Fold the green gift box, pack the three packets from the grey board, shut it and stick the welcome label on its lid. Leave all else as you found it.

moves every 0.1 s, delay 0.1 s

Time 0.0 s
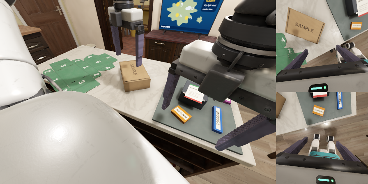C545 R535563279500600500569500427128e591506230 L492558353500600500569500427128e423499325 E547545

hold
R500497500 L500497500
R500490500e500491500 L500490500e500491500
R500482500e500482500 L500482500e500482500
R500478500e500478500 L500478500e500478500
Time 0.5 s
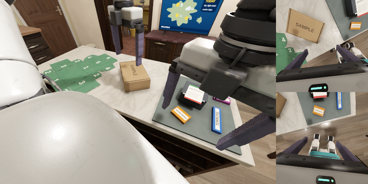C545 R535562279500600500569500427128e591507230 L492558353500600500569500427128e423500324 E547545

R500479500e500479500 L500479500e500479500
R500484500e501482500 L500484500e499482501
R500493500 L500493500e499490501
hold
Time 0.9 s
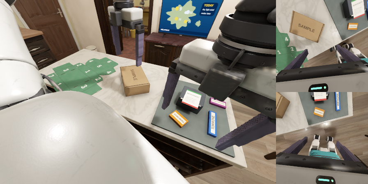C545 R535563279500600500569500427128e591507230 L493558353500600500569500427128e423500325 E547545

hold
R500499500 L500499500
hold
hold
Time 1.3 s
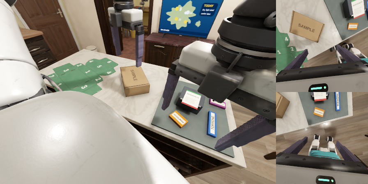C545 R535563279500600500569500427128e591506230 L492559353500600500569500427128e423500325 E547545

B499500497
B498500491
B496500484
B494500477
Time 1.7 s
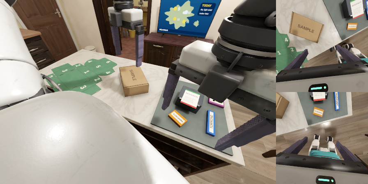C545 R535563279500600500569500427128e591506231 L492559353500600500569500427128e423500324 E547545

B492500471
L501500500 B490500465
B489501458
B488501452
